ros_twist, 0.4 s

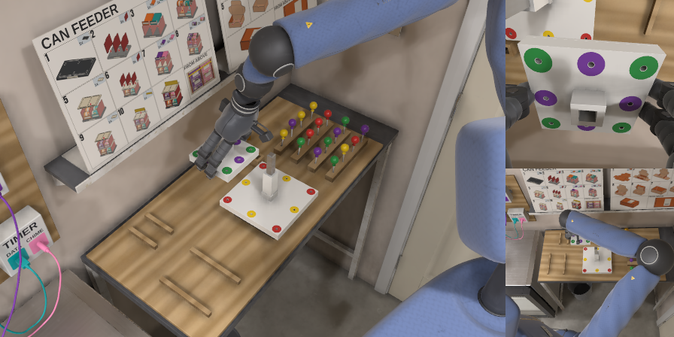R 704 123 265, 28 16 -95, -51 86 0, 111, tips 0 -69 177, 15 65 178, -15 65 178. Base. Camera -127 400 1091, 65 -27 -71, -38 -93 1

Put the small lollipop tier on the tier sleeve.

twist: {linear: {x: -0.036, y: -0.215, z: 0.003}, angular: {x: 0.00, y: 0.00, z: 0.00}}
gripper: {position: 0.097}
thumb: {thumb_x: 0.000, thumb_y: 0.000, thumb_z: 0.000}
index: {index_x: 0.000, index_y: 0.000, index_z: 0.000}
middle: {middle_x: 0.000, middle_y: 0.000, middle_z: 0.000}
cmd_vel: {linear: {x: 0.000, y: 0.000}, angular: {z: 0.000}}
